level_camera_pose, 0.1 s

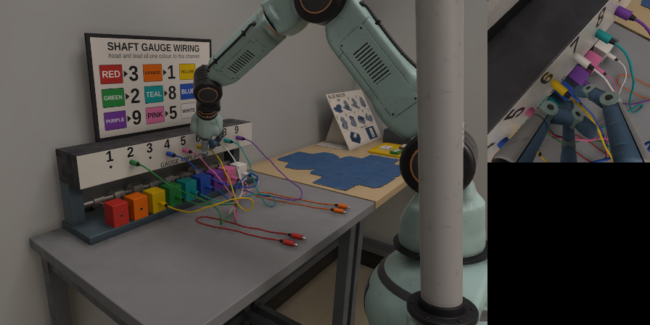R -113 266 1110, -9 78 61, 83 41 -39, 26, tips 0 28 100, 15 9 146, -16 9 146. Base. Camera 1295, 0 27 96, 100 -1 0
R472566528491578561583541461026t500500500i500500500m500500500 B500500500

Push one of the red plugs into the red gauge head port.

R477564523493579561580541456026t500500502
